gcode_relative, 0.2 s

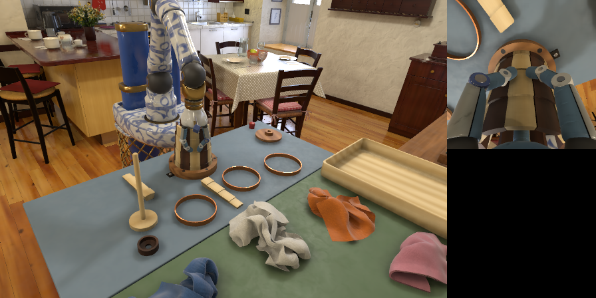R 449 -93 118, -2 2 -100, -87 -49 1, 16, tips 0 -16 147, 14 8 147, -14 8 148. Base. Camera 1162 -596 598, -65 58 -49, 65 76 4

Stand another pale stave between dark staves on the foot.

G91 G1 X0.0 Y0.0 Z0.0 A0.0 B0.0 C0.0 S41.0
M100 (thumb) 0.0 -12.9 -2.3
M100 (index) 12.0 2.6 -1.0
M100 (middle) -19.6 11.6 5.9
